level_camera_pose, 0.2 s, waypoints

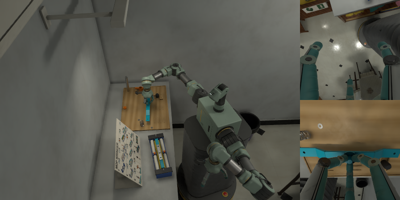R -103 1513 1480, -1 100 0, 51 1 86, 12, tips 0 -15 145, 12 7 145, -12 6 145. L 273 1295 675, 0 100 0, -30 0 95, 142, tips 0 82 147, 71 -41 147, -71 -41 147. Base. Camera 1624, -4 71 71, 100 6 0
R474878620499600500551501586012t500500500i500500500m500500500 L568824419500600500470500595142t500500500i500500500m500500500 B500500500

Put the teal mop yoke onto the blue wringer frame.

R474878620499600500551501586000t500504498i494495497m504497498
